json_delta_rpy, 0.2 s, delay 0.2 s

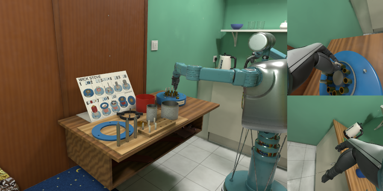R 424 -521 249, 0 0 -100, 88 -48 0, 96, tips 15 -12 123, 21 106 124, 4 106 125. L 671 210 116, 2 -1 -100, -88 48 -2, 1, tips 15 -36 124, 16 -60 125, 7 -44 71. Base. Camera -422 1443 538, 74 -61 -29, -63 -78 2

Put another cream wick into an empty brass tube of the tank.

{"left": {"grip": 0.07, "thumb": {"thumb_x": -0.1, "thumb_y": 1.5, "thumb_z": -0.1}, "middle": {"middle_x": 0.1, "middle_y": -0.1, "middle_z": 1.8}}}
